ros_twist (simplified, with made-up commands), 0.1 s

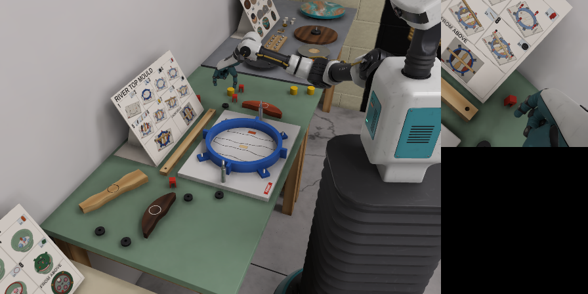R 492 -627 118, 0 1 -100, 98 -22 0, 46, tips 15 5 124, 15 90 126, 6 44 75, -10 41 66, -22 39 59. Base. Camera 442 907 970, 4 -79 -61, -100 -4 -1

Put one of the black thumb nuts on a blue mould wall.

twist: {linear: {x: 0.004, y: -0.008, z: -0.164}, angular: {x: 0.00, y: 0.00, z: 0.00}}
gripper: {position: 0.030}
thumb: {thumb_x: -0.003, thumb_y: 0.019, thumb_z: 0.001}
index: {index_x: 0.000, index_y: -0.036, index_z: 0.006}
middle: {middle_x: 0.000, middle_y: 0.000, middle_z: 0.000}
ring: {ring_x: 0.000, ring_y: 0.000, ring_z: 0.000}
little: {little_x: 0.000, little_y: 0.000, little_z: 0.000}
cmd_vel: {linear: {x: 0.000, y: 0.000}, angular: {z: 0.00}}
